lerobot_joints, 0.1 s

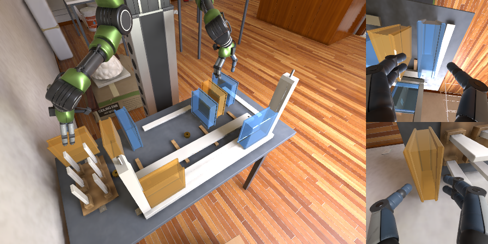R joints 51 -10 89 -42 -92 -38, 203 -539 150, 1 -37 -93, 100 -2 2, 62, tips 0 -40 145, 12 40 147, -12 40 147. L joints -23 -33 111 -37 -91 -57, 251 226 174, 14 -2 -99, -6 100 -3, 82, tips 0 50 145, 12 -49 146, -12 -49 147. Torso joints 835. Base. Camera 834 -374 706, -58 34 -74, 53 85 -3
{"right_j1.pos": 51.1, "right_j2.pos": -9.7, "right_j3.pos": 88.6, "right_j4.pos": -41.6, "right_j5.pos": -92.3, "right_j6.pos": -38.4, "right_grip.pos": 49, "right_thumb_x.pos": 0.0, "right_thumb_y.pos": -39.7, "right_thumb_z.pos": 145.2, "right_index_x.pos": 11.5, "right_index_y.pos": 39.8, "right_index_z.pos": 146.7, "right_middle_x.pos": -11.5, "right_middle_y.pos": 39.6, "right_middle_z.pos": 146.7, "left_j1.pos": -22.9, "left_j2.pos": -33.0, "left_j3.pos": 111.5, "left_j4.pos": -37.2, "left_j5.pos": -91.0, "left_j6.pos": -57.1, "left_grip.pos": 65, "left_thumb_x.pos": 0.0, "left_thumb_y.pos": 50.1, "left_thumb_z.pos": 145.1, "left_index_x.pos": 11.5, "left_index_y.pos": -48.9, "left_index_z.pos": 146.5, "left_middle_x.pos": -11.5, "left_middle_y.pos": -48.8, "left_middle_z.pos": 146.6, "t1.pos": 835.1, "forward.pos": 0.0, "left.pos": 0.0, "turn_left.pos": 0.0}

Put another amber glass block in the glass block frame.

{"right_j1.pos": 51.3, "right_j2.pos": -8.5, "right_j3.pos": 83.6, "right_j4.pos": -41.6, "right_j5.pos": -89.3, "right_j6.pos": -36.0, "right_grip.pos": 33, "right_thumb_x.pos": 0.0, "right_thumb_y.pos": -28.7, "right_thumb_z.pos": 145.2, "right_index_x.pos": 11.5, "right_index_y.pos": 27.8, "right_index_z.pos": 146.8, "right_middle_x.pos": -11.5, "right_middle_y.pos": 27.6, "right_middle_z.pos": 146.7, "left_j1.pos": -22.9, "left_j2.pos": -33.0, "left_j3.pos": 111.5, "left_j4.pos": -37.2, "left_j5.pos": -91.0, "left_j6.pos": -57.1, "left_grip.pos": 65, "left_thumb_x.pos": 0.0, "left_thumb_y.pos": 50.2, "left_thumb_z.pos": 144.8, "left_index_x.pos": 11.5, "left_index_y.pos": -48.9, "left_index_z.pos": 146.4, "left_middle_x.pos": -11.5, "left_middle_y.pos": -48.6, "left_middle_z.pos": 146.4, "t1.pos": 835.2, "forward.pos": 0.0, "left.pos": 0.0, "turn_left.pos": 0.0}
